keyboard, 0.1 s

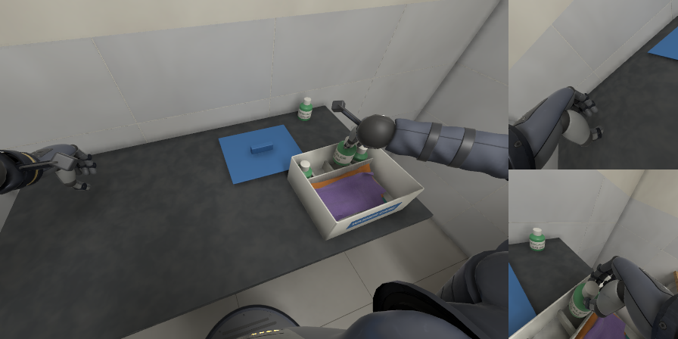R 309 450 496, -8 94 33, 69 -19 70, 25, tips 14 23 124, 21 64 125, 4 62 125, -13 58 122, -28 59 110. L -400 395 304, -3 99 13, 20 14 -97, 28, tips 15 -25 124, 21 -68 125, 4 -68 126, -12 -69 122, -28 -71 109. Base. Head -15 50. Camera 607, 0 77 64, 100 0 0

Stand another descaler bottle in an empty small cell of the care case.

R> f2 w1 e1 x15
